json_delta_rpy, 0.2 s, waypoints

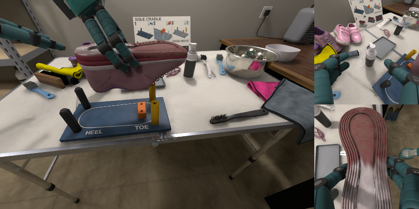R 470 28 197, 3 -47 -88, -100 -6 1, 71, tips 0 -45 145, 12 46 147, -12 41 146. L 574 245 201, 64 -54 -54, -64 -77 1, 75, tips 0 47 145, 12 -45 146, -12 -45 146. Base. Head -6 41. Camera 189 -9 294, 75 -8 -66, -10 -99 0

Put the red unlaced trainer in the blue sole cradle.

{"right": {"position": {"x": -4.5, "y": 45.2, "z": -6.2}, "rotation": {"roll": 0.2, "pitch": -0.3, "yaw": -1.6}, "grip": 0.44, "thumb": {"thumb_x": 0.0, "thumb_y": 25.2, "thumb_z": -4.8}, "index": {"index_x": 0.0, "index_y": -22.1, "index_z": -2.2}, "middle": {"middle_x": 0.0, "middle_y": -20.7, "middle_z": -3.0}}, "left": {"position": {"x": -0.4, "y": 0.1, "z": -0.4}, "thumb": {"thumb_x": 0.0, "thumb_y": 0.1, "thumb_z": -0.1}, "index": {"index_x": 0.0, "index_y": -0.4, "index_z": 0.0}, "middle": {"middle_x": 0.0, "middle_y": -0.4, "middle_z": 0.0}}}
